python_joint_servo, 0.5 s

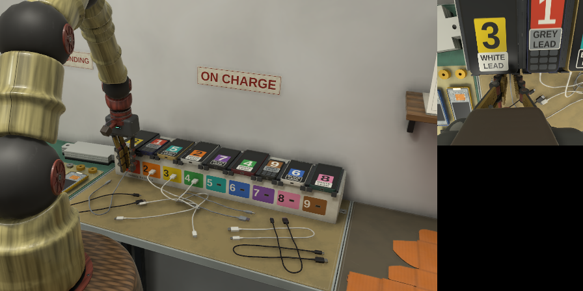R joints -13 35 25 80 -5 33 25, 691 138 65, 12 -2 -99, -14 -99 0, 15. Torso joints 268. Base. Camera -448 -409 682, 89 20 -40, 23 -97 3
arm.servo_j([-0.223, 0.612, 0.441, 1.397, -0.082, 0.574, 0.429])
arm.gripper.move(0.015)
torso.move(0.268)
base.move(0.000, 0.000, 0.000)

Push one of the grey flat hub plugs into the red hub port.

arm.servo_j([-0.221, 0.627, 0.433, 1.379, -0.080, 0.595, 0.424])
arm.gripper.move(0.025)
base.move(0.000, 0.000, -0.001)
